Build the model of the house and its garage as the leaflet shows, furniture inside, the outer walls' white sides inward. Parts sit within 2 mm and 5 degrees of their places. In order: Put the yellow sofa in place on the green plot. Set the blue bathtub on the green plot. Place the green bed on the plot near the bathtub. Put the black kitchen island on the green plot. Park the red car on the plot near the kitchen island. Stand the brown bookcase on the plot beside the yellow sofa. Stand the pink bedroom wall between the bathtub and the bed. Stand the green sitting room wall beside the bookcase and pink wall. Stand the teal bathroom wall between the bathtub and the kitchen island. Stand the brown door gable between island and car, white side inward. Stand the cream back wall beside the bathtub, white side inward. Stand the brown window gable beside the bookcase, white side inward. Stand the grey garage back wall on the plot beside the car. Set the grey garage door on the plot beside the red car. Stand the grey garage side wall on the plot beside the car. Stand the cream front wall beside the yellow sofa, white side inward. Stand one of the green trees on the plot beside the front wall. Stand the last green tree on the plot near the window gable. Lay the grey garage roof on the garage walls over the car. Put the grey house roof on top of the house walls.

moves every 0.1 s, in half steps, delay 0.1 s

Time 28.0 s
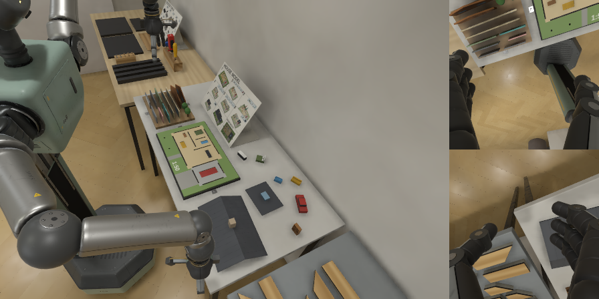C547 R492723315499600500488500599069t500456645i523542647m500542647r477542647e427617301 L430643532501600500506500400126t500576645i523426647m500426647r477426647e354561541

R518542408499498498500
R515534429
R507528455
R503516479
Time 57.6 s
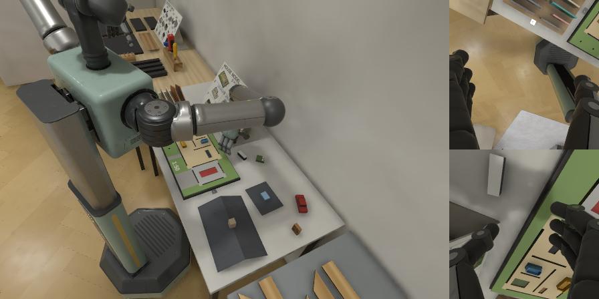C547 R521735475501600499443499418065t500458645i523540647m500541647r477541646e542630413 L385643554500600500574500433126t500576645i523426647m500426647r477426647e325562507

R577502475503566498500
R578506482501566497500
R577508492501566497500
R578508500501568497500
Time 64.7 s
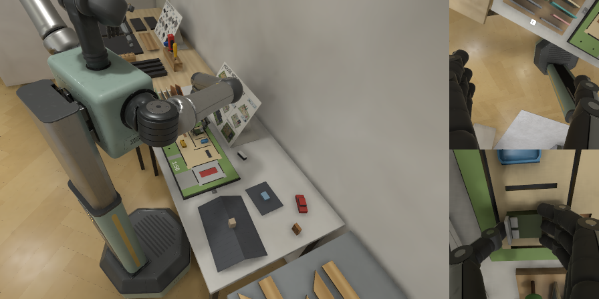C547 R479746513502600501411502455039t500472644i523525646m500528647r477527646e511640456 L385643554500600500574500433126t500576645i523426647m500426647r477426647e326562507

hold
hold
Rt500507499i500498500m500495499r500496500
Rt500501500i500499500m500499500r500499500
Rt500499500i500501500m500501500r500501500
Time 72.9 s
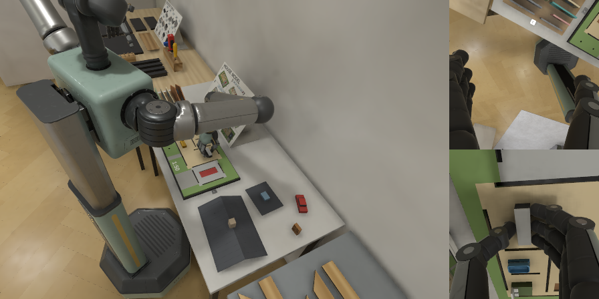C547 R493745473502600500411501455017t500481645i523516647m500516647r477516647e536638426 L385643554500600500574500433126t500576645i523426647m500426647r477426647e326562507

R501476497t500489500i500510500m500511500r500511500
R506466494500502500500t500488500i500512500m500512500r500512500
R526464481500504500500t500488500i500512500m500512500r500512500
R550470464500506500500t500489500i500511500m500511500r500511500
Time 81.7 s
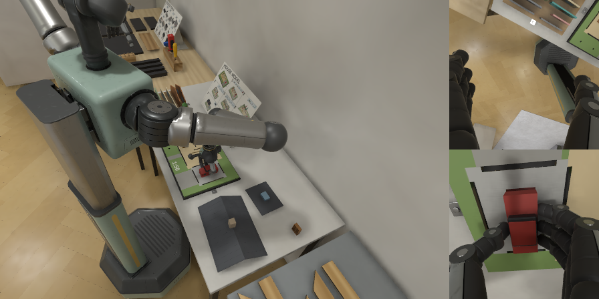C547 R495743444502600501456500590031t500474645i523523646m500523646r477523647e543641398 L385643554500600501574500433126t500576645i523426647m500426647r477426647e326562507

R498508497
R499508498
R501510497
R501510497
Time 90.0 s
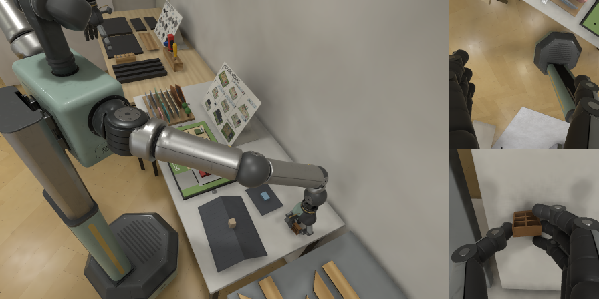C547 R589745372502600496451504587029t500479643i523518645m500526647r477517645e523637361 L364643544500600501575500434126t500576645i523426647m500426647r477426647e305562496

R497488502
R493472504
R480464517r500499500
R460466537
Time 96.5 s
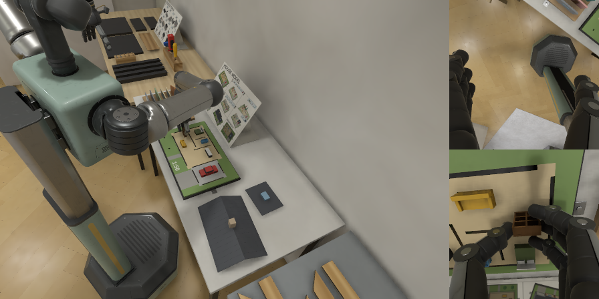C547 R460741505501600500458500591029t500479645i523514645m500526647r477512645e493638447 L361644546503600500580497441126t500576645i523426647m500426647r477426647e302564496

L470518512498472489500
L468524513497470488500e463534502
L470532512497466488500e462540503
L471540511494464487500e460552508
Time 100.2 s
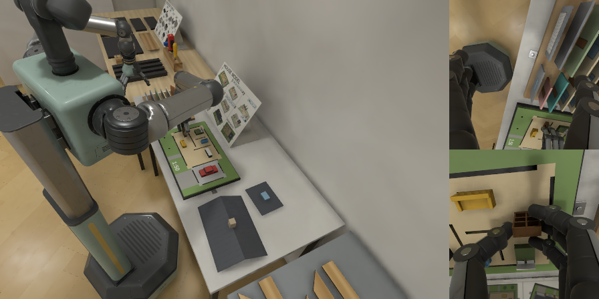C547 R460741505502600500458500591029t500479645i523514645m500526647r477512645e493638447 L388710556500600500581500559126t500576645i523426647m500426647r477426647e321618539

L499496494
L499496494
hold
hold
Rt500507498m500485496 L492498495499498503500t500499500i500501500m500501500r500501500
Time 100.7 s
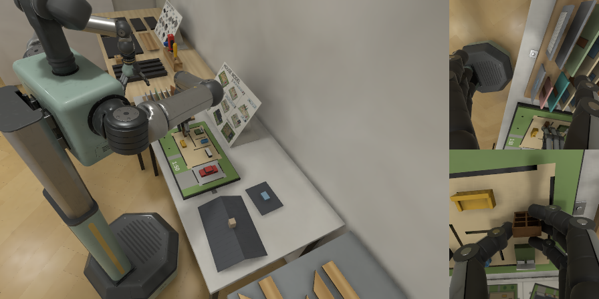C547 R460741505502600500458500591029t500479645i523514645m500526647r477512645e493638447 L388710555500600500581500559126t500576645i523426647m500426647r477426647e320618539

R501496497t500503499m500494498 L482506490498494504500t500495500i500505500m500505500r500505500e497494499
Rt500499500m500501500 L470536486496490505500t500492500i500508500m500508500r500508500
Ri500501500r500501500 L463566486495488508500t500490500i500510500m500510500r500510500e507514503
Rt500499500i500502500r500502500 L469570489497492507500t500490500i500510500m500510500r500510500
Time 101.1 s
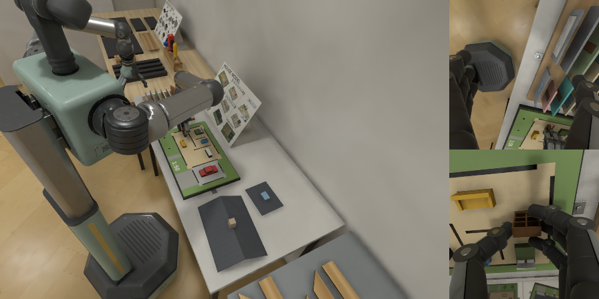C547 R460741505501600500458500591031t500478645i523514645m500527647r477512645e493638447 L384713554498600498578503563122t500571645i523431647m500431647r477431647e319618539

Rt500499500m500501500 L481556493499496503500t500491500i500510500m500510500r500510500
R500496496t500498500i500503500m500502500r500503500 L491530494t500493500i500511500m500511500r500511500
R500488496t500494500i500508501m500506500r500508501 L497508495500498500500t500494500i500511500m500511500r500511500
R501470497t500490500i500513501m500507499r500515501 L501500497t500494500i500511500m500511500r500511500
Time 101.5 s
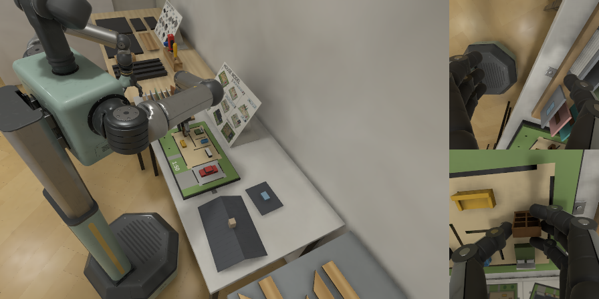C547 R460740505501600500458500591034t500477645i523516645m500528647r477514645e493638447 L379726553495600496575507566099t500561646i523443647m500443647r477443647e320621539

R503452493t500490500i500514501m500508499r500516501 Lt500493500i500511500m500511500r500511500
R513432483501504502500i500511501m500504499r500512501e523446488 Lt500492499i500511500m500511500r500511500
R528420466501508502500m500501500r500507501 Lt500491499i500512500m500512500r500512500
R548424441500512500500m500498500 Lt500491500i500512500m500512500r500512500
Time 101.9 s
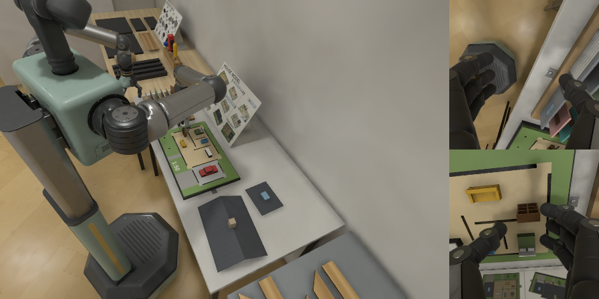C547 R461731504501600501459500591051t500468645i523530646m500536647r477529646e496631445 L379726553495600495575507566080t500554646i523457647m500457647r477457647e320622539

R564436422500516500500e552410439 Lt500490500i500512500m500512500r500512500
R571450413498518501500m500497500r500501500e550404429 Lt500490500i500512500m500512500r500512500e503506501
R575458408498520501500e555446411 Lt500490500i500512500m500512500r500512500
R576468407498520501500e556478401 Lt500490500i500506500m500506500r500506500
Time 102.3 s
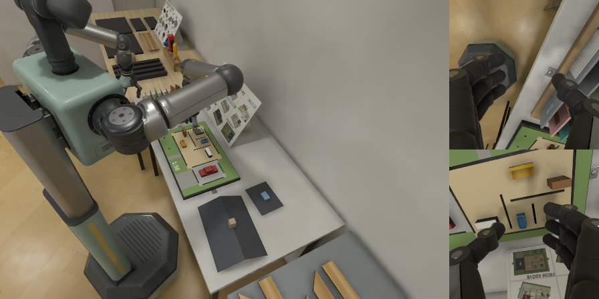C547 R474716489501600501469499595051t500466645i523532646m500534647r477532647e509614431 L380726553495600496575507566056t500544645i523470647m500470647r477470647e320622539

R579470408498520501500e548482399 Lt500489500i500505500m500505500r500505500
R578476406498520501500e542488393 Lt500488500
R578482406500520500500e534494392 Lt500488500
R576488410500520500500e526500394 Lt500497499i500503499m500503499r500503499
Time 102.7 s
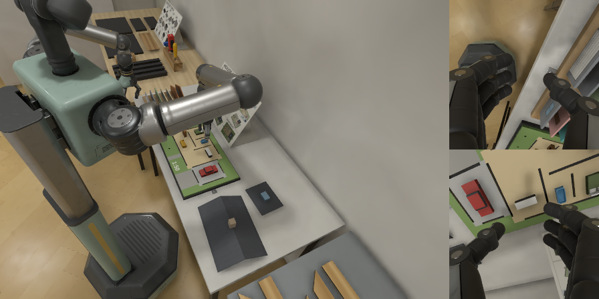C547 R492710469500600501485499599049t500466645i523532646m500533647r477533647e520609407 L380726553495600495575507566037t500533645i523478647m500478647r477478647e320622539

R570494416498518501500e518506404 Lt500491497i500505498m500505498r500505498
R553502434498514501500e509508431 Lt500497500i500500499m500500499r500500499
R536508456500510500500 Lt500497499i500501500m500501500r500501500
R518508479499504498500 Lt500493499i500502500m500502500r500502500
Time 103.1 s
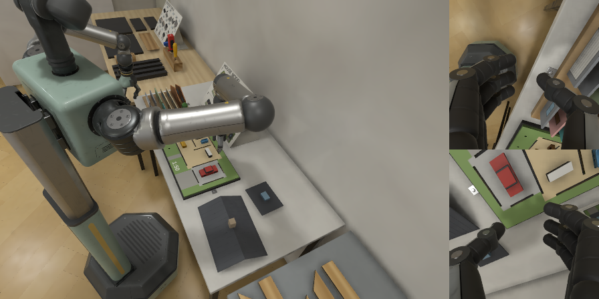C547 R506709452500600500497500600049t500466645i523532646m500533647r477533647e525610385 L380726552495600496575507566026t500525644i523481646m500481646r477481646e320622539

Lt500500501i500498501m500498501r500498501
R499502498 Lt500499500i500499500m500499500r500499500
R499500498 Lt500502501i500497501m500497501r500497501
hold
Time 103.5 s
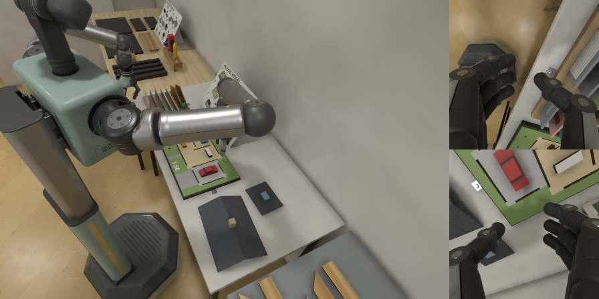C547 R509710449500600500500500600049t500466645i523532646m500533647r477533647e525611383 L380726553495600495575507566023t500522644i523481646m500481646r477481646e320622539

hold
B499499495
B498495482
B497491465
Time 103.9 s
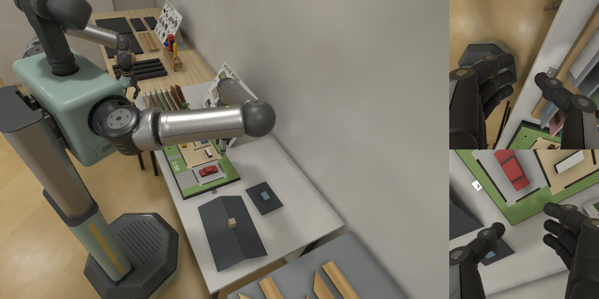C547 R509710448500600500500500600049t500466645i523532646m500533647r477533647e525611382 L380726553495600495575507566026t500523645i523479647m500479647r477479647e321622539

B496487451
B495485442
R501500494 B495484441
B496486449
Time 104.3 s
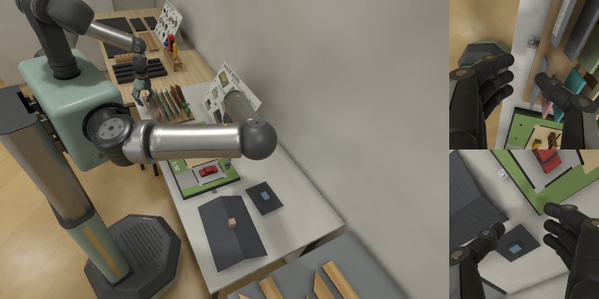C547 R517710425500600500514500599049t500466645i523532646m500533647r477533647e523611357 L404726547494600496583507555026t500523645i523479647m500479647r477479647e343622542

B497490462
B498495480
hold
hold
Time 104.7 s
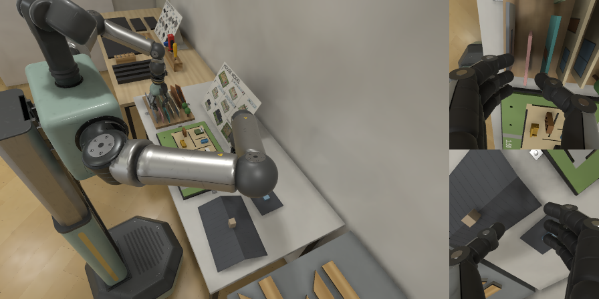C547 R521711405500600500526500597049t500466645i523532646m500533647r477533647e519611337 L422726538493600497589507545026t500523645i523479647m500479647r477479647e362622542

hold
hold
hold
hold
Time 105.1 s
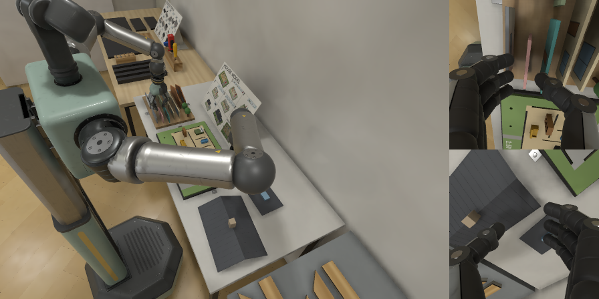C547 R520710406500600500526500597049t500466645i523532646m500533647r477533647e519611338 L422726540494600497589507545026t500523645i523479647m500479647r477479647e361622542

hold
hold
L499502498i500501500m500501500r500501500
L499512498t500497500i500504500m500504500r500504500
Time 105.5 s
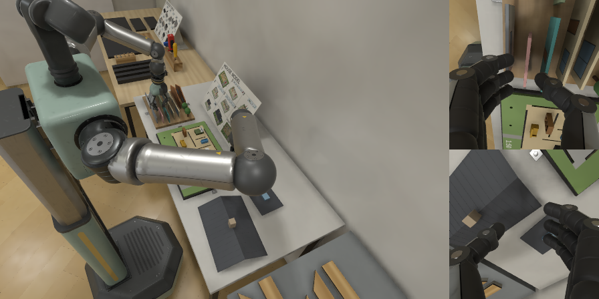C547 R520710405500600500526500597049t500466645i523532646m500533647r477533647e519611337 L422726539494600497589507545026t500523645i523479647m500479647r477479647e361622542

L502524499t500496500i500505500m500505500r500505500
L502532499500502500500t500496500i500505500m500505500r500505500
L499536498t500496500i500506500m500506500r500506500
L498530497t500496500i500506500m500506500r500506500
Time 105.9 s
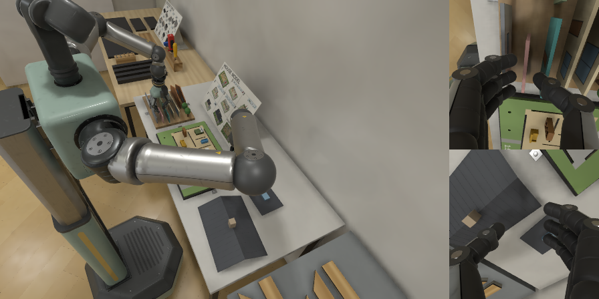C547 R520710405500600500526500597049t500466645i523532646m500533647r477533647e519611337 L423730539494600497589507545020t500520645i523482647m500482647r477482647e363624542

L499520498t500496500i500506500m500506500r500506500
L499508498t500496501i500506500m500506500r500506500
Lt500496501i500506500m500506500r500506500
Lt500495500i500506500m500506500r500506500
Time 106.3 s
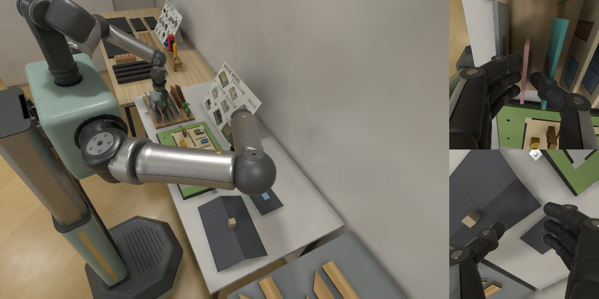C547 R520710405500600500526500597049t500466645i523532646m500533647r477533647e519611337 L423736539493600497590507544008t500516645i523490647m500490647r477490647e365626542

Lt500494500
Lt500498499i500501499m500501499r500501499
L499494498t500491495i500504497m500504497r500504497
L499476498t500483491i500509495m500509495r500509495
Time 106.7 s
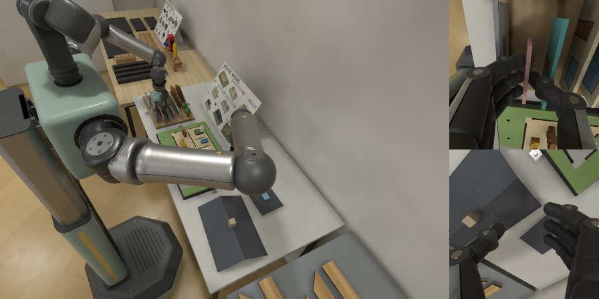C547 R520710405500600500526500597049t500466645i523532646m500533647r477533647e519611337 L423736539494600497590507544002t500513646i523494647m500494647r477494647e365626542

L499450498t500479489i500511495m500511495r500511495
L504422495500496500500
L514402489500488500500
L540406473501468502500e532456499
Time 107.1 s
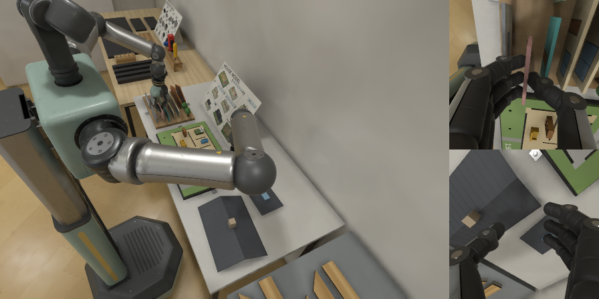C547 R520710405500600500526500597049t500466645i523532646m500533647r477533647e519611337 L423729539494600497589507544000t500511644i523494646m500494646r477494646e362623542

L566422454502448503500e572444498
L584446445500438504500e593448494
L589472442500434504500e600464489
L587492443502432503500e596488487
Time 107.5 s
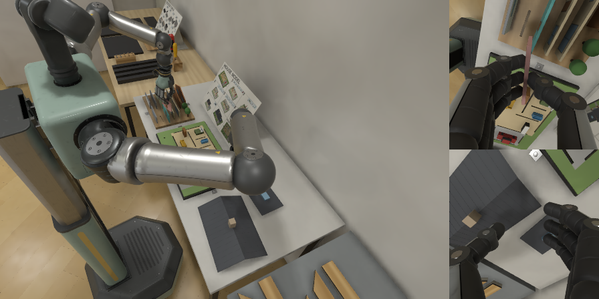C547 R520710405500600500526500597049t500466645i523532646m500533647r477533647e519611338 L436709531494600495568507573000t500511644i523494646m500494646r477494646e373612541

L589504442501430502500e592506485
L586516441499430503500e592514480
L586524441499432503500
L587534443499432503500
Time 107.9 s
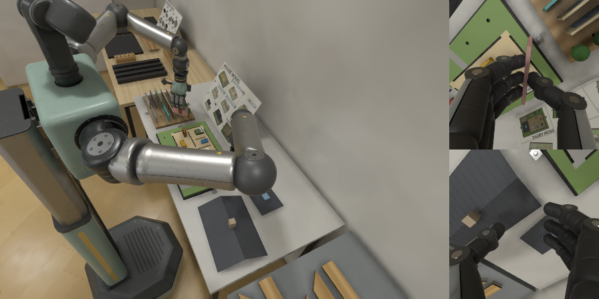C547 R520710405500600500526500597049t500466645i523532646m500533647r477533647e519611337 L456710518494600492523509597000t500511644i523494646m500494646r477494646e394612538

L586544446498432501500
L580558450500436500500
L568568455500444500500
L542564469500464500500
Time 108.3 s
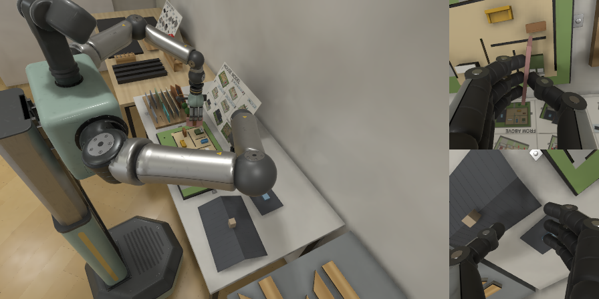C547 R521711405500600500526500597049t500466645i523532646m500533647r477533647e519611337 L474718508496599489478510597000t500511644i523494646m500494646r477494646e412621531

L521550484500482500500
L504530495499492498500
L498510501
L497502502
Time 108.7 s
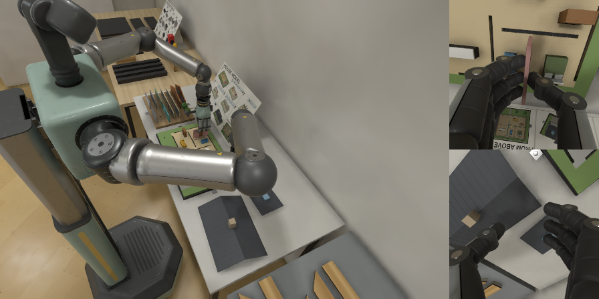C547 R521711405500600500526500597049t500466645i523532646m500533647r477533647e519611337 L483731502497599488456509589000t500511644i523494646m500494646r477494646e419630527

hold
hold
hold
hold
hold
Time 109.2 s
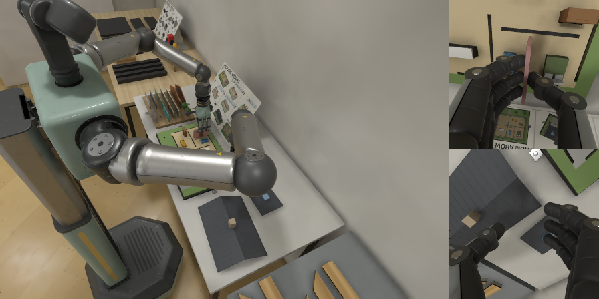C547 R521710405500600500526500597049t500466645i523532646m500533647r477533647e519611337 L483732502498599488456510589000t500511644i523494646m500494646r477494646e418630527

L497498502
hold
L497498502
hold
hold
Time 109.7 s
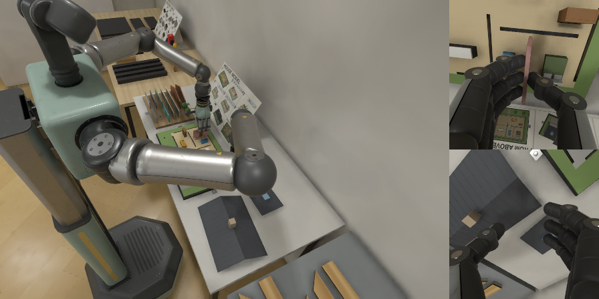C547 R520710405500600500526500597049t500466645i523532646m500533647r477533647e519611337 L482732503498599488456510589000t500511644i523494646m500494646r477494646e418630527

hold
L497498495501500502500
L496498493
L497502495
L497508499
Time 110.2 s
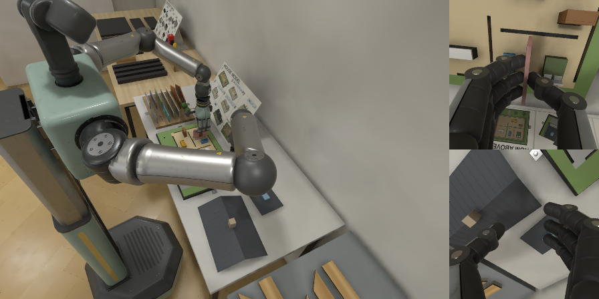C547 R520710405500600500526500597049t500466645i523532646m500533647r477533647e519611337 L482732502498599488456509589000t500511644i523494646m500494646r477494646e419630527

L497510499
L498508501
L501502502
L501498502502500499500
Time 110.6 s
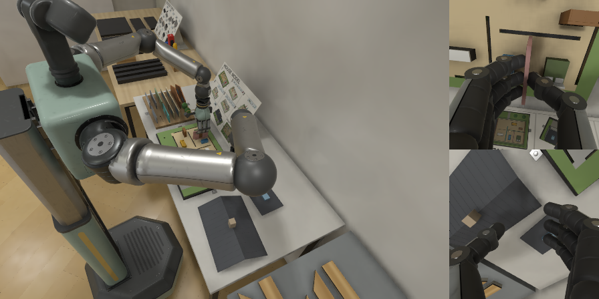C547 R521710405500600500526500597049t500466645i523532646m500533647r477533647e519611337 L482734502498599488455509589000t500511644i523494646m500494646r477494646e419631526

L499498498502500496500
L493502497503500493500
L491504496505500490500e489496509
L491504496504500491500e486494509
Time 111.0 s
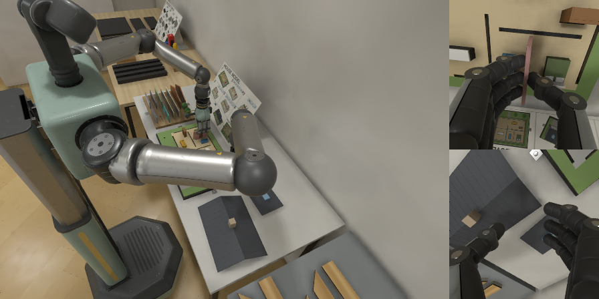C547 R521711405500600500526500597049t500466645i523532646m500533647r477533647e519611337 L482734502499599490456509589000t500511644i523494646m500494646r477494646e418631527

L492502498501500494500e496502505
Le498506501
hold
hold
